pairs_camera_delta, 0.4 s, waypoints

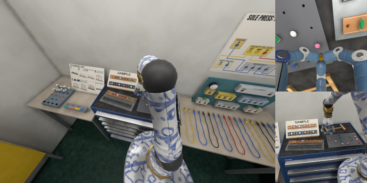R 34 33 746, 0 67 74, -49 -65 59, 8, tips 0 -12 133, 11 6 133, -10 6 133. Base. Camera 1604, 0 -67 -74

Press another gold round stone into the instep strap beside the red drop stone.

position x=-130 y=-25 z=+21 rotation rx=+0.2 ry=+16.3 rz=+18.0 grip=-8 thumb thumb_x=+0 thumb_y=+3 thumb_z=-2 index index_x=-5 index_y=-3 index_z=-3 middle middle_x=+4 middle_y=-2 middle_z=-3 | base forward=+0 left=+0 turn_left=+0.0
